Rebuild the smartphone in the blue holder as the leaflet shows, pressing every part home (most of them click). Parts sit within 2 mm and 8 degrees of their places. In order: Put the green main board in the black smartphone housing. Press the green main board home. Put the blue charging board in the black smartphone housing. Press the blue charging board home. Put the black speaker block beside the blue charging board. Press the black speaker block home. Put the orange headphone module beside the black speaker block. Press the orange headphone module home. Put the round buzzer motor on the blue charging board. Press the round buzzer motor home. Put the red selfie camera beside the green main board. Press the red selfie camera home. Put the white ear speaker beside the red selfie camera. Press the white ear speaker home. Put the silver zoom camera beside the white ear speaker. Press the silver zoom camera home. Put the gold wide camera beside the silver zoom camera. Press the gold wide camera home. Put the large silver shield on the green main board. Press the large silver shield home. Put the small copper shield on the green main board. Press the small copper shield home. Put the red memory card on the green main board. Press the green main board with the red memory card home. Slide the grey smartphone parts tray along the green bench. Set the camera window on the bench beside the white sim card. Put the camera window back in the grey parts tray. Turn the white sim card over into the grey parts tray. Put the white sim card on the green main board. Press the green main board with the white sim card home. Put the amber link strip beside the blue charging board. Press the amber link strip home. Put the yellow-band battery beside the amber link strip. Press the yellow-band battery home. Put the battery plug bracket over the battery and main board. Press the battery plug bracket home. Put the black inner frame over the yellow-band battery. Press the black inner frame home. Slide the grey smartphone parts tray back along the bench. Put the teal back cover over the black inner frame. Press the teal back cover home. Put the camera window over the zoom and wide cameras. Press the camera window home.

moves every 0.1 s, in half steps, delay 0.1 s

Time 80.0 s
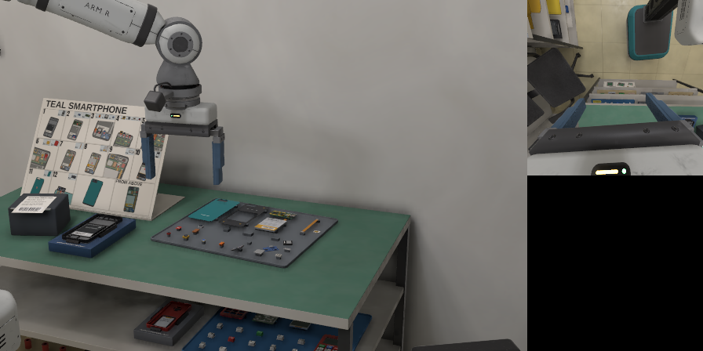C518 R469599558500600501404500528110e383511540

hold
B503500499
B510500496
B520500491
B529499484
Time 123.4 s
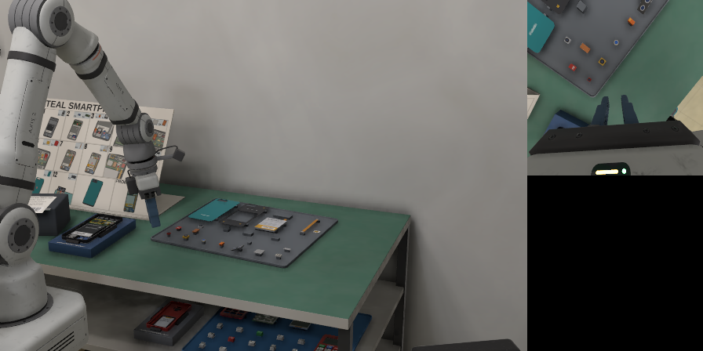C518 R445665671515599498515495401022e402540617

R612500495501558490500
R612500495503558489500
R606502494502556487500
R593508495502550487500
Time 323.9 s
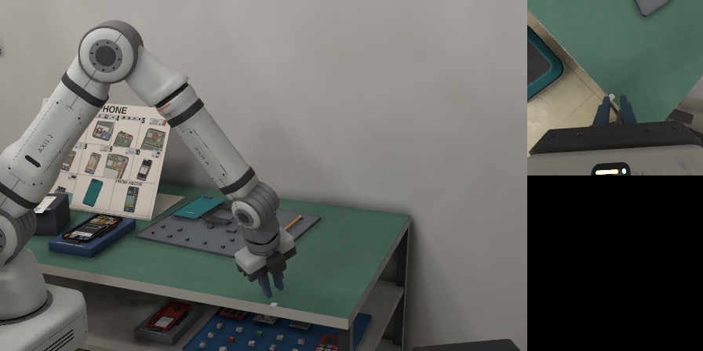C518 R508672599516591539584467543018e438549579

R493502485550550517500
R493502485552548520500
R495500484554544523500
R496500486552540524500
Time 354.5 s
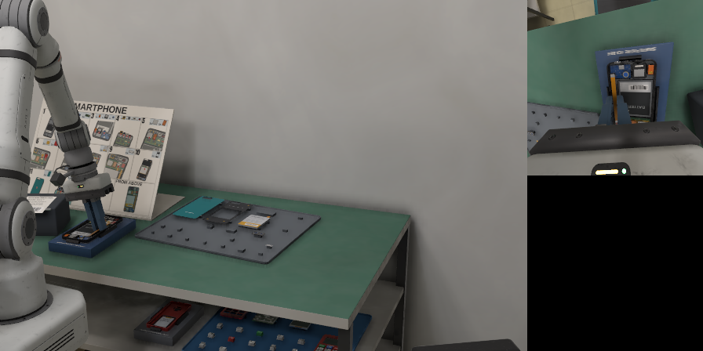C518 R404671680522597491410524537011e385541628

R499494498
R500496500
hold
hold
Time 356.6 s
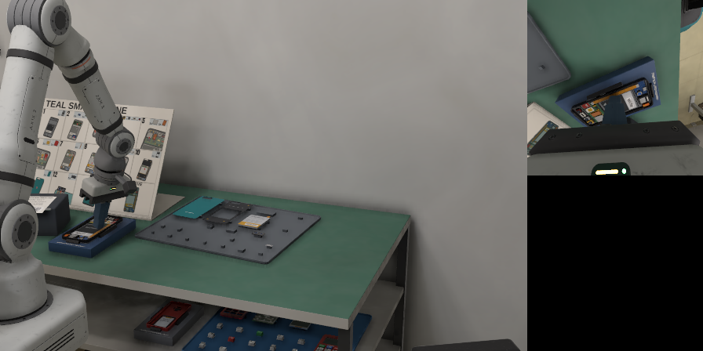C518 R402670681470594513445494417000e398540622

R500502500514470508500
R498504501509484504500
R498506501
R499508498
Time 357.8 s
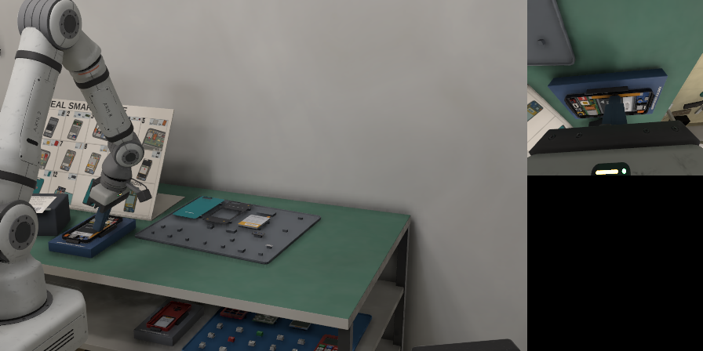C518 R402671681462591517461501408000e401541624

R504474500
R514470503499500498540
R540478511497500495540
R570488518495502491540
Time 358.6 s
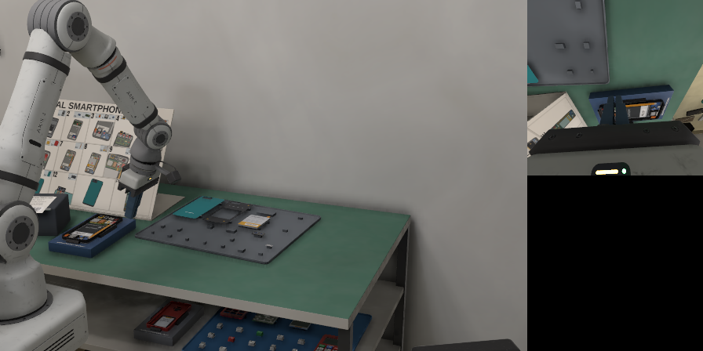C518 R426665687471595512460500408011e408544625

R601500528494504487540
R598500527494504487540
R598500527494502487540
R598500527494502487540
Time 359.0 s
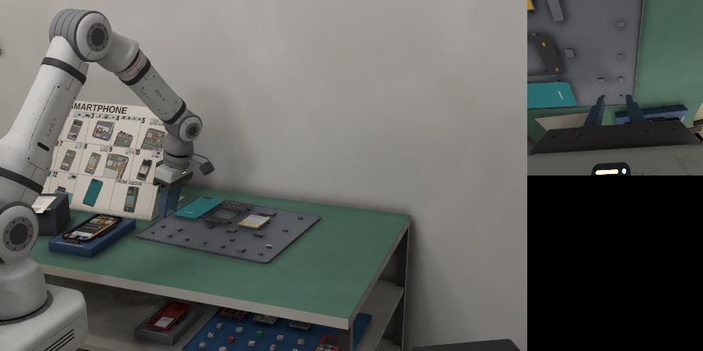C518 R445665692479597509458499409042e414548628

R600500526494502487533
R600500526494502487500
R598500527495502489500
R598502527495504489500
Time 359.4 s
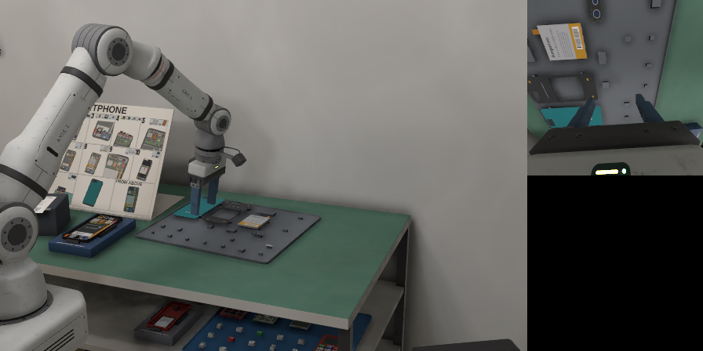C518 R467665698488599505457499410078e423556634

R600502526496504486500
R597504525496502486500
R583510522495502489500
R567520518498502492500
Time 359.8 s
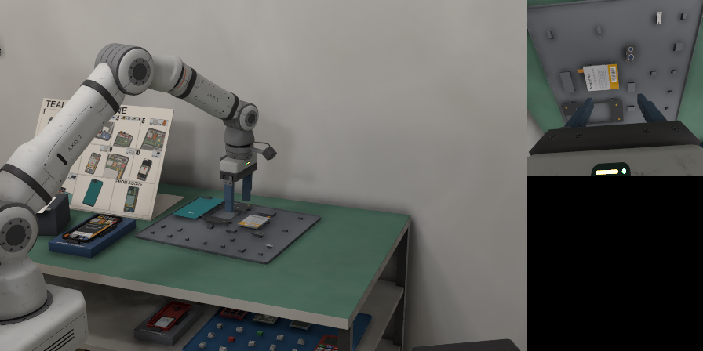C518 R488665703496600501455500411080e433567639

R540532511499500494500
R516538504
R501530502
R500518500
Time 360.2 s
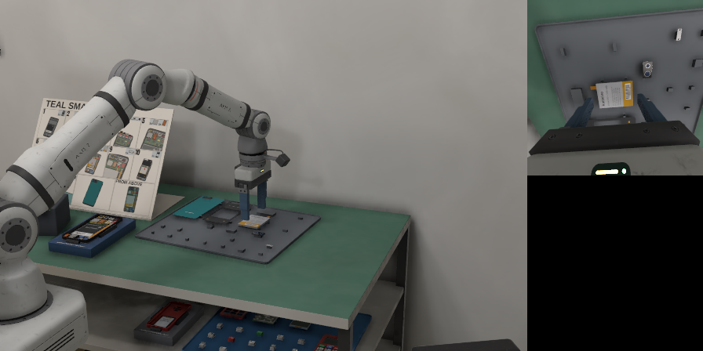C518 R496672705499600500455500411080e438576643

R500508500
hold
hold
hold
hold
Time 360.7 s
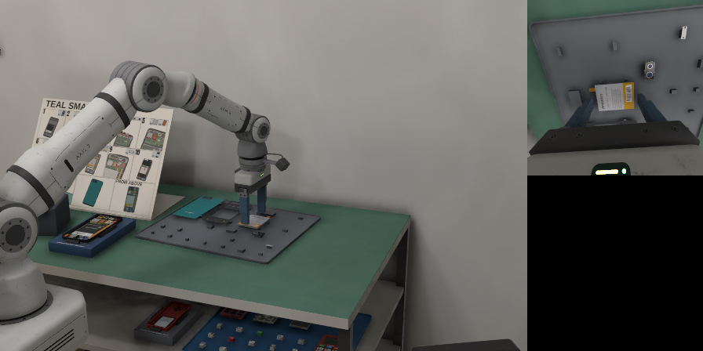C518 R496674705500600500455500411080e438577643

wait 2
R500506500
R500514500
R500514500
R499510498
hold
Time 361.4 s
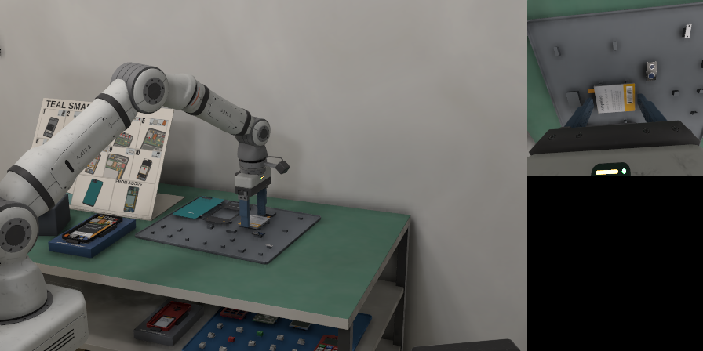C518 R496676706500600500455500411080e439578644

hold
R500500500500500500497
hold
hold
R500498500
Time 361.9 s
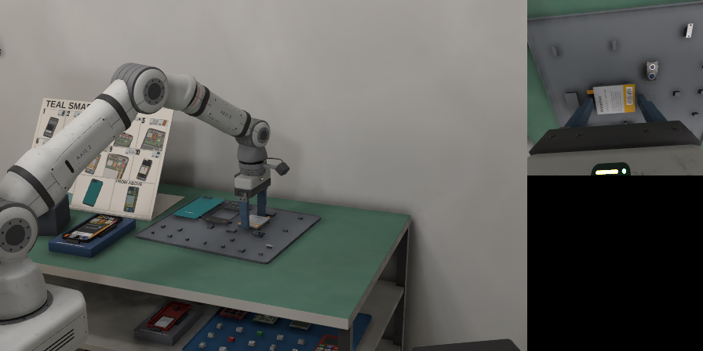C518 R496677705500600500455500411079e439578644

R500498500500500500497
hold
R500500500500500500497
hold
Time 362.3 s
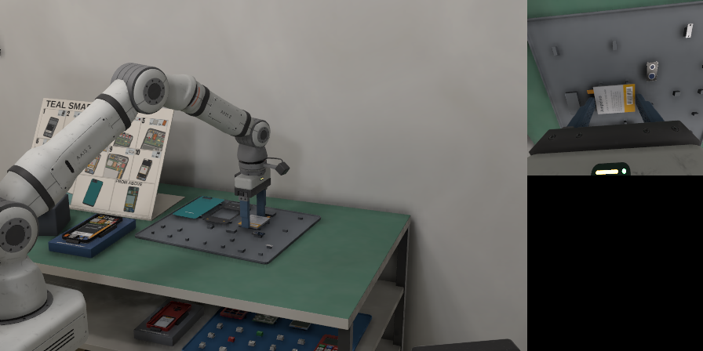C518 R496677705500600500455500411074e439578644

R500500500500500500497
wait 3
R500488500
R500470500
R500442500
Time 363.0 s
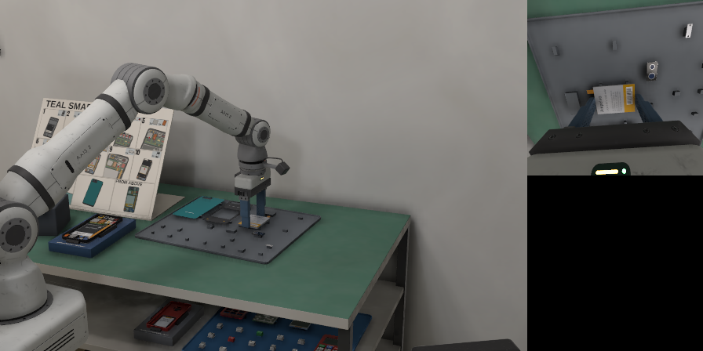C518 R496676706500600500455500411071e439578644

R495422499
R475420494
R452434490
R424456483
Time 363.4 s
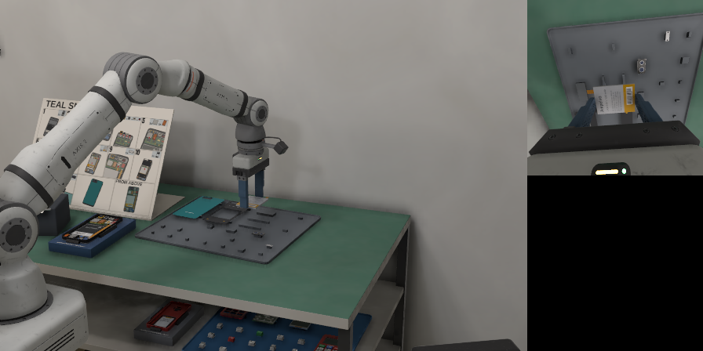C518 R492660705500600500454500411071e432567639

R405476478500498500500
R397488476
R395496477500496500500
R395500477
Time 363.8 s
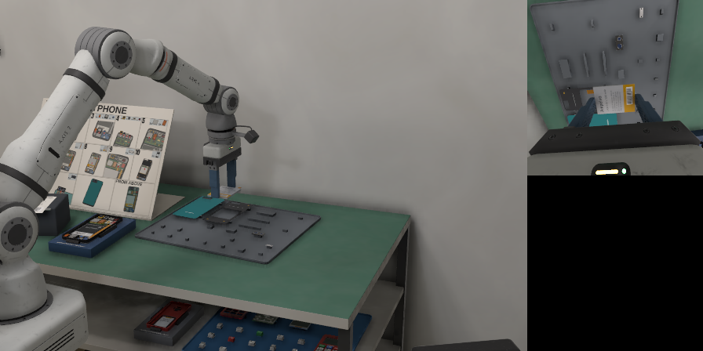C518 R475655701500600501455501411071e422556635

R395498477
R397498476499498503500
R397500476499496503500
R395500477
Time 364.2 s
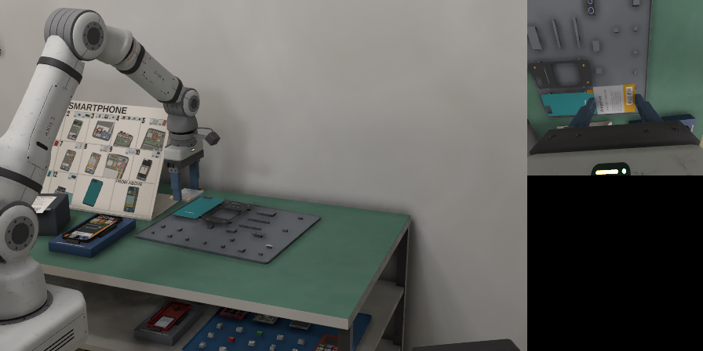C518 R449655695500600500457500410071e407545628

R394498476500498500500
R395498477500498500500
R395498477
R395500477498498501500
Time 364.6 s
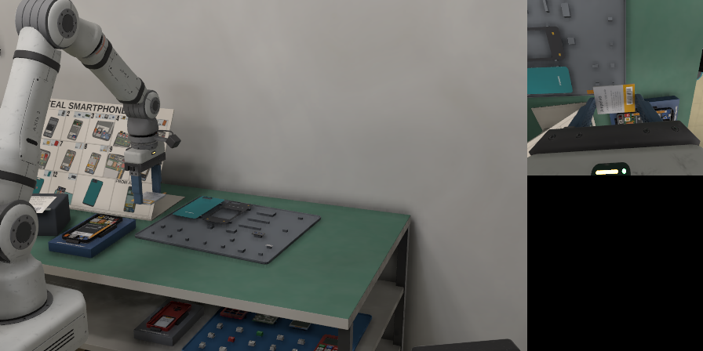C518 R429655691500600501459501409071e398540623

R397500476498496501500
R402506478
R409514481501498502500
R431530486501498502500
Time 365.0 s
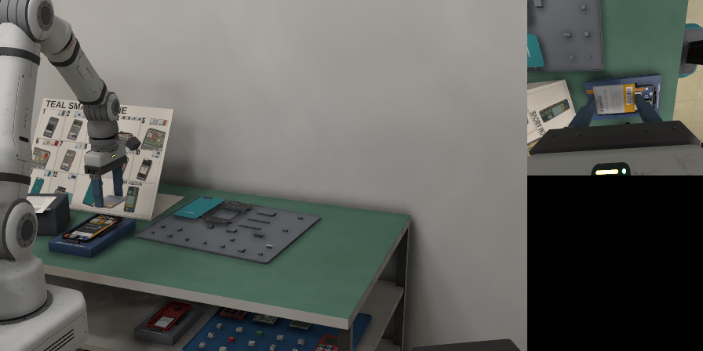C518 R406656686500600500460500408071e389537618

R454544490
R476552496
R492550498
R500536500
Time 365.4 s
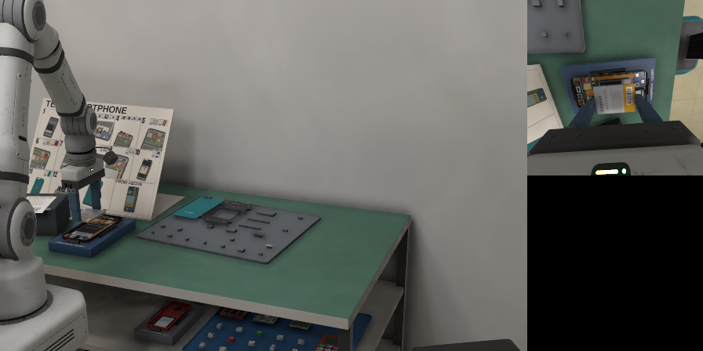C518 R395666684500600500461500408071e386539623

R502520499
R500508500
R500502500
hold
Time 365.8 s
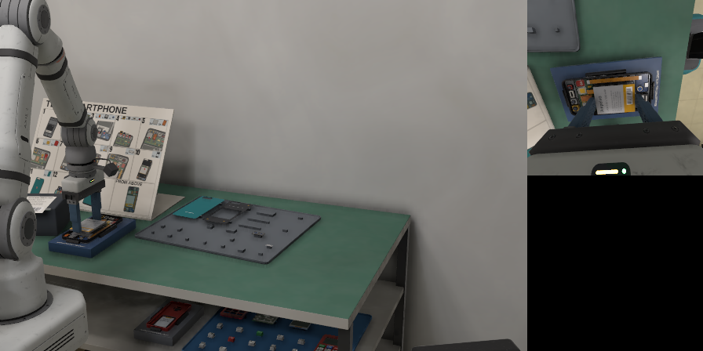C518 R395670684500600500461500408071e386540625

hold
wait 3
R499502498
R499506498
R500506500
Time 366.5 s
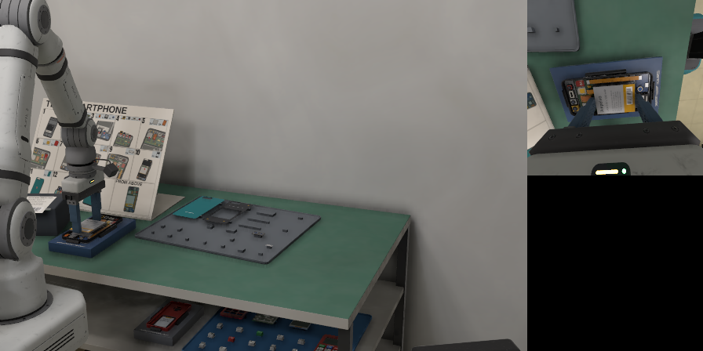C518 R395671684500600500461500408071e386540625

R500506500
hold
hold
hold
